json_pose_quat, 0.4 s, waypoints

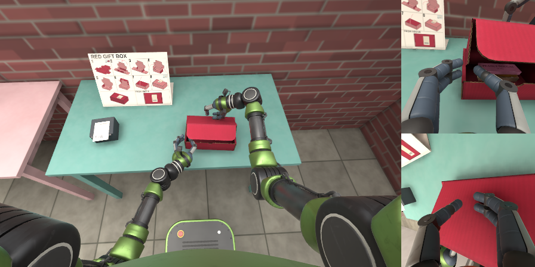R 646 -77 152, 21 40 -89, -7 -90 -42, 20, tips 0 -19 145, 12 18 147, -12 18 146. L 532 52 112, 97 -13 -20, -13 -99 0, 20, tips 0 19 146, 12 -18 147, -12 -18 146. Base. Camera 100 -3 906, 50 -2 -86, -4 -100 0
{"right": {"position": [0.646, -0.077, 0.152], "rotation": [0.211, -0.971, 0.055, -0.094], "gripper": 0.020, "thumb": [0.000, -0.019, 0.145], "index": [0.012, 0.018, 0.147], "middle": [-0.012, 0.018, 0.146]}, "left": {"position": [0.532, 0.052, 0.112], "rotation": [0.043, 0.773, -0.052, 0.631], "gripper": 0.020, "thumb": [0.000, 0.019, 0.146], "index": [0.012, -0.018, 0.147], "middle": [-0.012, -0.018, 0.146]}, "base": [0.000, 0.000, 0.000]}

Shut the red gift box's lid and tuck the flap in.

{"right": {"position": [0.646, -0.078, 0.150], "rotation": [0.212, -0.971, 0.055, -0.096], "middle": [-0.012, 0.020, 0.148]}, "left": {"position": [0.479, 0.043, 0.119], "rotation": [-0.014, 0.810, -0.171, 0.560], "gripper": 0.039, "thumb": [0.000, 0.029, 0.146], "index": [0.012, -0.028, 0.147], "middle": [-0.012, -0.028, 0.147]}, "base": [0.000, 0.001, 0.000]}
